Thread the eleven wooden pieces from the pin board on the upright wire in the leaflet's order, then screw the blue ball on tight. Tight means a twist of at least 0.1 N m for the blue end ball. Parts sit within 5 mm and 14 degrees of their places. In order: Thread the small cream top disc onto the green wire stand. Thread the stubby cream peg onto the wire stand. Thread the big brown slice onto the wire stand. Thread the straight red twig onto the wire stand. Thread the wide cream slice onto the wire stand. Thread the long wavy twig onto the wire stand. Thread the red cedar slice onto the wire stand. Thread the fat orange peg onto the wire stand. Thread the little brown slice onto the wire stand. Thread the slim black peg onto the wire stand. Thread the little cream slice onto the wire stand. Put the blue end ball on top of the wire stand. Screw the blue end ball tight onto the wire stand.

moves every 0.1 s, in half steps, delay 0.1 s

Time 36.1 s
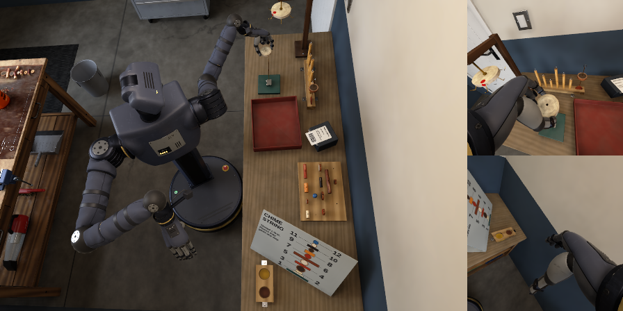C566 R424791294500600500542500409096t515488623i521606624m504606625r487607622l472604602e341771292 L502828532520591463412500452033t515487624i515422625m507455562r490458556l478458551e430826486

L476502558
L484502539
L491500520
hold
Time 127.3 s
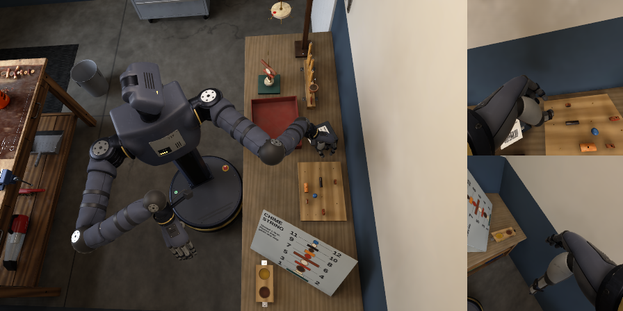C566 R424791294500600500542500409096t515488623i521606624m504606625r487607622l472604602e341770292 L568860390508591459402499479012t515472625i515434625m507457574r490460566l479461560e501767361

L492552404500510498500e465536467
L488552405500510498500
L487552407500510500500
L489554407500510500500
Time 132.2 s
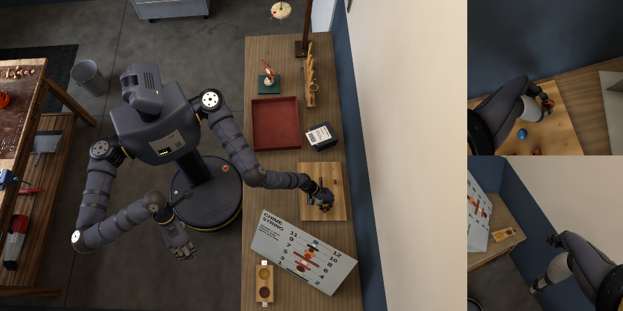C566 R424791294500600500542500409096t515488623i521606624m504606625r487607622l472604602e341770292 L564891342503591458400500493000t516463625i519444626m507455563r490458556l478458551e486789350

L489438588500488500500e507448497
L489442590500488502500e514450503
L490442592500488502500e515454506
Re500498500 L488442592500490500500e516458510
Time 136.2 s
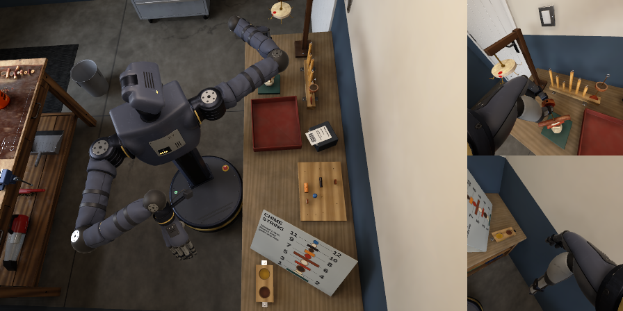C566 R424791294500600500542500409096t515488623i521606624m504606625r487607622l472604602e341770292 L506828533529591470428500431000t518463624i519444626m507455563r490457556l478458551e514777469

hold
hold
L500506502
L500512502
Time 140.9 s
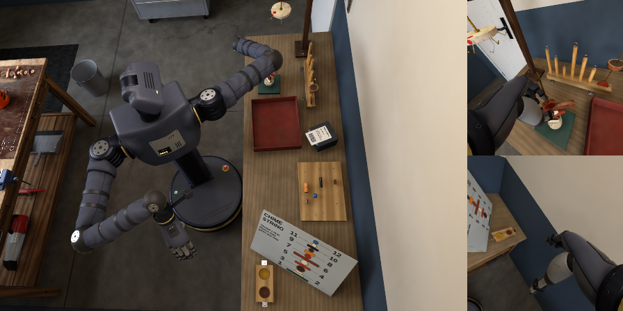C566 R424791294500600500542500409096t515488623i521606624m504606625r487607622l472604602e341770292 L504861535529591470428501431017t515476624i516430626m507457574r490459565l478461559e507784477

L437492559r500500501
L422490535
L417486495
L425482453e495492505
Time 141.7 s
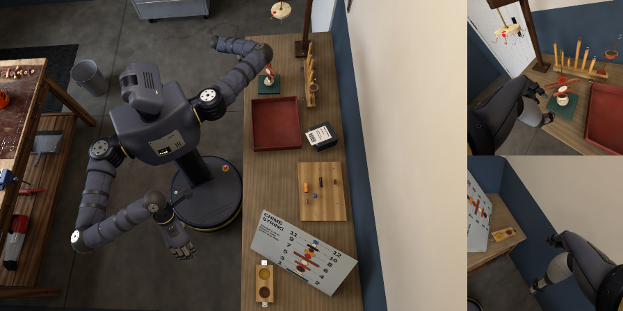C566 R423791294500600500542500409096t515488623i521606624m504606625r487607622l472604602e341770292 L481852529529591470427501432020t515477624i516428626m507457574r490460566l478461560e504782481

L576450446498510501500
L584450448498510500500
L583450446498510500500
L581456443498510500500
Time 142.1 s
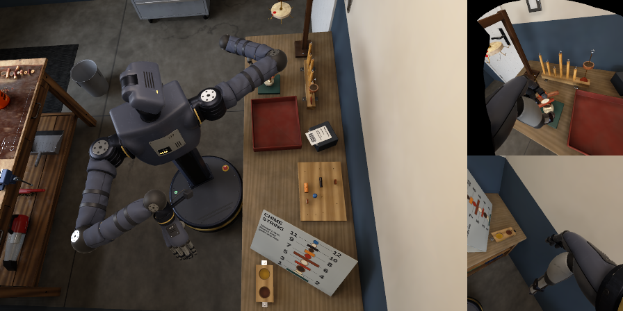C566 R424791294500600500542500409096t515488623i521606624m504606625r487607622l472604602e341770292 L497841516526591467422500438020t515477624i516428626m507457574r490460566l478461560e517778464

L580462441498512500500
L579470435500512500500
L578476430500510500500
L575484425499510498500
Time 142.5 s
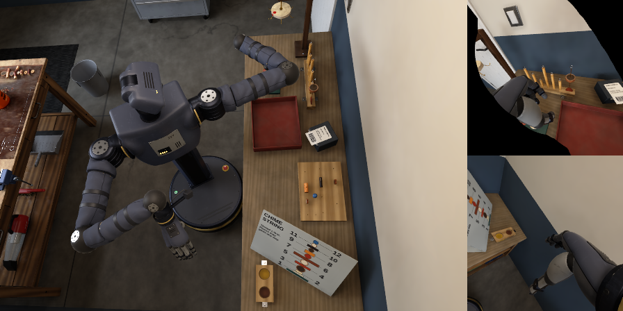C566 R424791294500600500542500409096t515488623i521606624m504606625r487607622l472604602e341770292 L515833502523591465417500445020t515477624i516428626m507457574r490460566l478461560e526775443

L572490423499510498500e519498404
L570494420500510500500e512496398
L568498420500510500500
L569500418498510500500
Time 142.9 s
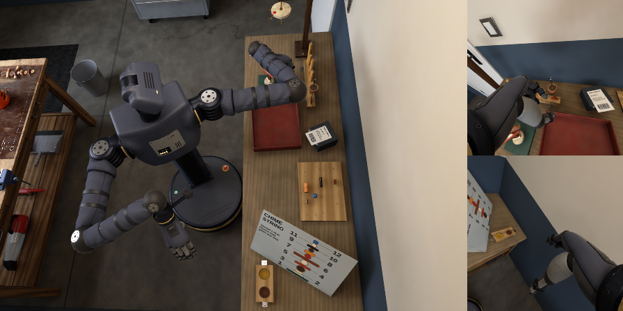C566 R424791294500600500542500409096t515488623i521606624m504606625r487607622l472604602e341770292 L531831485520591463413500451020t515477624i516428626m507457574r490460566l478461560e529773421

L569500418500510500500
L569498418500510500500
L569498418500510500500
L569500418500510500500
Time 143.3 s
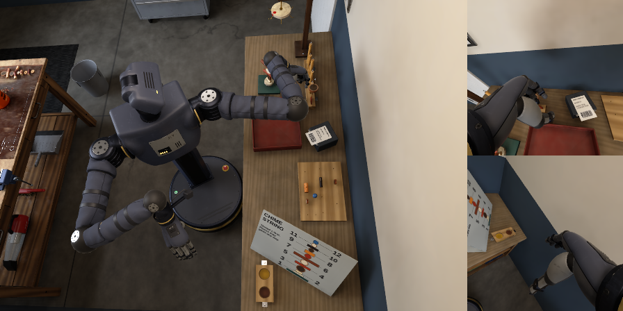C566 R424791294500600500542500409096t515488623i521606624m504606625r487607622l472604602e341770292 L546831466517591461409500458020t515477624i516428626m507457574r490460566l478461560e526770400

L569500418500508500500
L565502417500510498500
L560508413500510498500
L548518411500510500500
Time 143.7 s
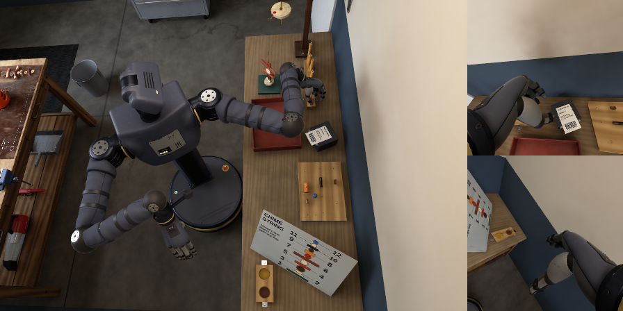C566 R424791294500600500542500409096t515488623i521606624m504606625r487607622l472604602e341770292 L561832447515591460406500465020t515477624i516428626m507457574r490460566l478461560e519769384

L532530407500512500500e468500445
L513544409500512500500e467504447
L497554411498510500500
L481560417500510500500
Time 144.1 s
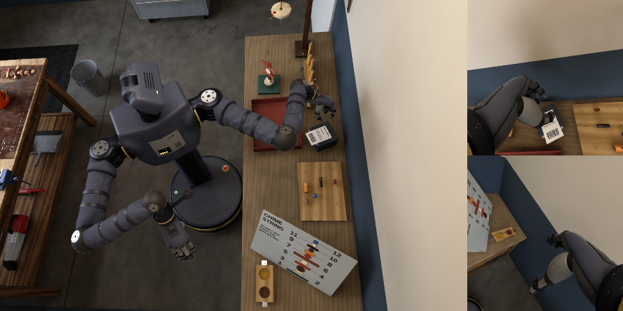C566 R424791294500600500542500409096t515488623i521606624m504606625r487607622l472604602e341770292 L567840426511591459404500474020t515477624i516428626m507457574r490460566l478461560e512770372

L471566423500510500500
L466568426500510500500
Re500502500 L464568426500510500500e462528460
L464566426500510500500e461528464
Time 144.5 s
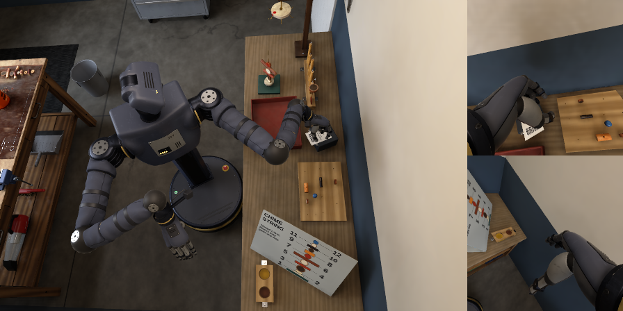C566 R424791294500600500542500409096t515488623i521606624m504606625r487607622l472604602e341770292 L560855409508591458402500481020t515477624i516428626m507457574r490460566l478461560e504777363

L464566426500510500500e459532466
L466568426500510500500e456536467
L464568426500510500500e454536469
L464568426500510500500e454534470
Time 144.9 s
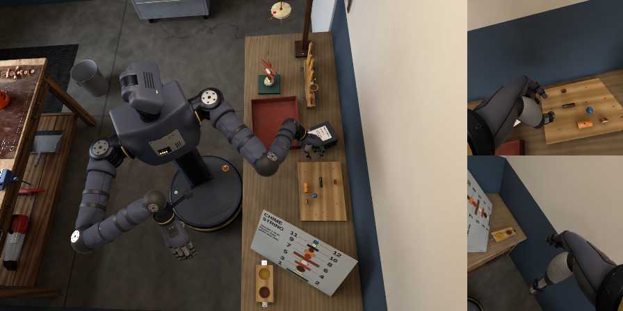C566 R424791294500600500542500409096t515488623i521606624m504606625r487607622l472604602e341770292 L552870392505590458401500489020t515477624i516428626m507457574r490460566l478461560e494785355

L466566428500510500500e455534475
L473562440500508500500e463534483
L480556456500506500500e473534492
L488544474e484530498
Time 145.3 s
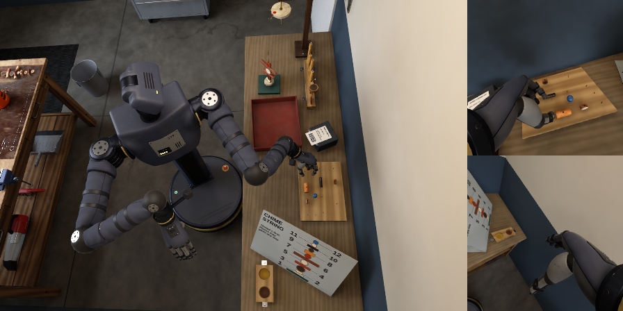C566 R424791294500600500542500409096t515488623i521606624m504606625r487607622l472604602e341770292 L545884378502591458400500495020t515477624i516428626m507457574r490460566l478461560e485792351

L495530488e492520500
L497518495
L500510498
hold
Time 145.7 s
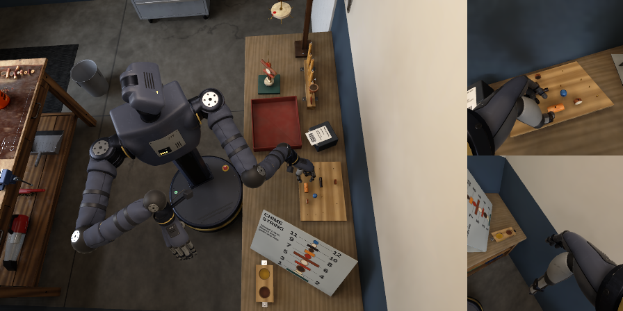C566 R424791294500600500542500409096t515488623i521606624m504606625r487607622l472604602e341770292 L544890375501590457400500496020t515477624i516428626m507457574r490460566l478461560e484796351

hold
hold
L501512494
L505526487
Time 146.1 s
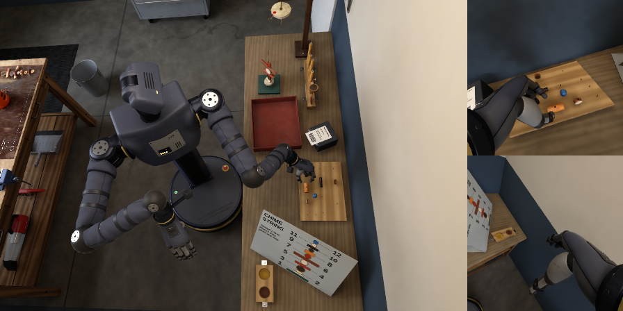C566 R424791294500600500542500409096t515488623i521606624m504606625r487607622l472604602e341770292 L544892375501590457400500496020t515477624i516428626m507457574r490460566l478461560e484796351

L506534483
L507538481e498524508
L505534487e500520508
L501530494e500520508
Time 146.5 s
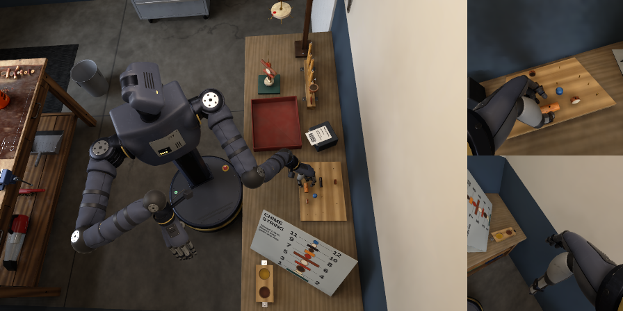C566 R424791294500600500542500409096t515488623i521606624m504606625r487607622l472604602e341770292 L546900371501591458400499496020t515477624i516428626m507457574r490460566l478461560e484801353

L500524498e499520506
L500520500e499518506
L500512500e499510504
Le500504502
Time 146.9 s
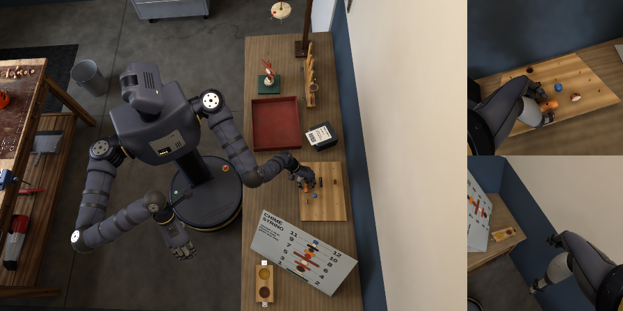C566 R424791294500600500542500409096t515488623i521606624m504606625r487607622l472604602e341770292 L546904371501590457400500496020t515477624i516428626m507457574r490460566l478461560e484805354

hold
Lt500496500i500505500
Lt500488500i500512500
Lt499488500i500513500
L500500500t500496499i500504499
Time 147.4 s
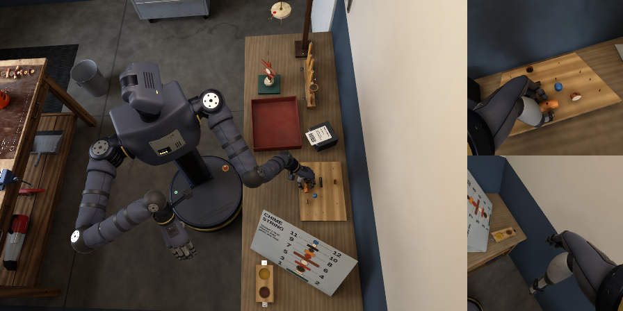C566 R424791294500600500542500409096t515488623i521606624m504606625r487607622l472604602e341770292 L546904371501590457400500496009t515470625i515436626m507457574r490460566l478461560e483805354

Lt501492497i501508497m500500498r500500498l501499498
Lt502486495i503514494m500500497r500500497
Lt502484495i503516495m500500497r500500497l501500497
Lt501483495i502516495m500500497r500500497l501500497
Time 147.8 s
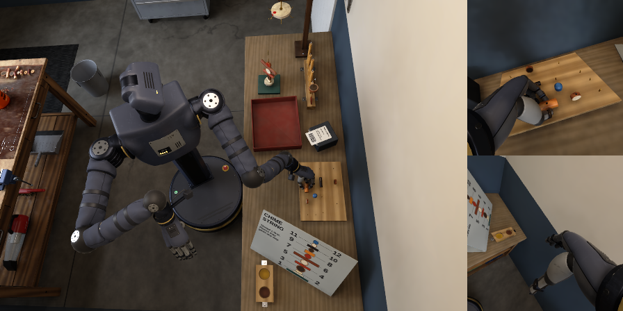C566 R424791294500600500542500409096t515488623i521606624m504606625r487607622l472604602e341770292 L546904371501590457400500496007t515469624i516438625m507456572r490460564l479460558e483805354

Lm500500497r500500497
Lm500500497r500500497l500500498
Li503516494m500500497r500500497l500500498
hold
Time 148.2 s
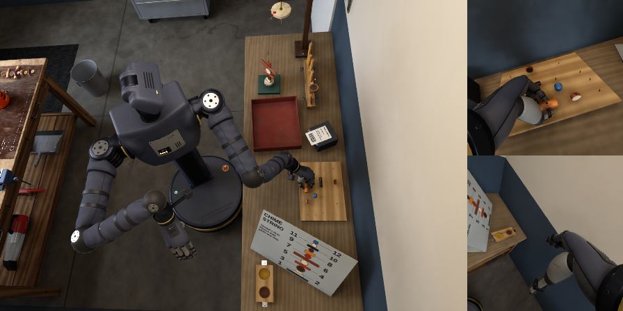C566 R424791294500600500542500409096t515488623i521606624m504606625r487607622l472604602e341770292 L546904371501590457400500496006t515469624i515438625m507456568r490460560l479461555e483805354

Lm500500497r500499497l500499498
L500498500
L500488500m500500497l500499498
L500474500
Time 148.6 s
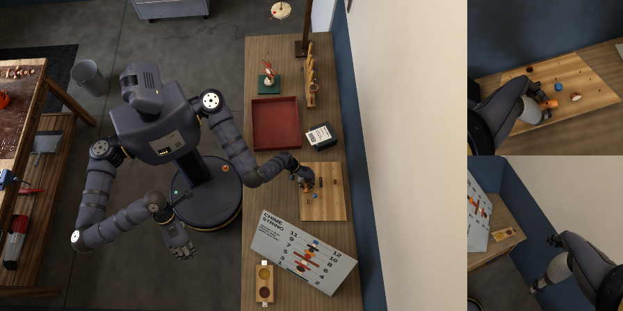C566 R424791294500600500542500409096t515488623i521606624m504606625r487607622l472604602e341770292 L546904371501591457400500496006t515469624i516438625m507456565r490459557l478460552e483804354

L499458504m500499498r500499499l500499499e503466488
L500442510e507454487
L500432533500496500500e512454493
L498426559500490500500t502484495r500498499e519454498
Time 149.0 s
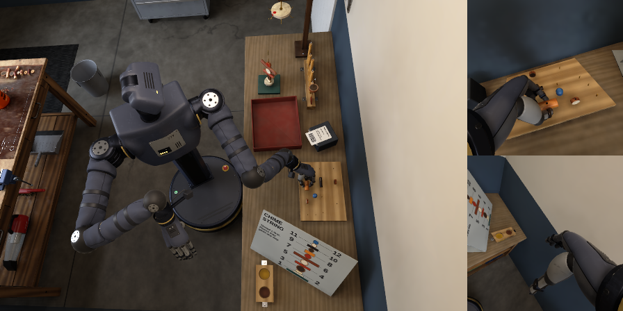C566 R424791294500600500542500409096t515488623i521606624m504606625r487607622l472604602e341770292 L546893373502591458400500496007t515469624i516438625m507455563r490458556l478458551e485796351

L497428575500486500500e525462506
L497434582500486500500e530468511
L497438583500486500500e533474516
L497438583500486500500e536476521
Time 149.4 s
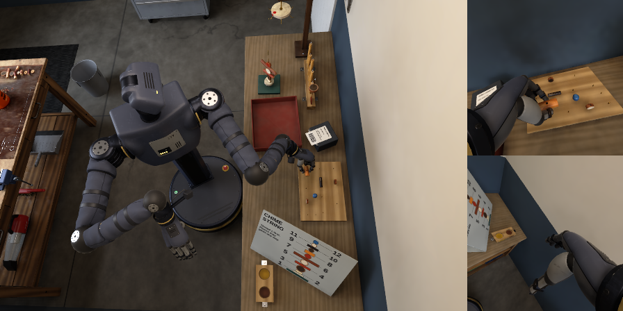C566 R424791294500600500542500409096t515488623i521606624m504606625r487607622l472604602e341770292 L545878390507591458401500485007t515469624i516438625m507455563r490457556l478458551e491788353

L497438583500486500500e543476529
L494440585500486502500
L491444588500486502500
L487446589500486500500
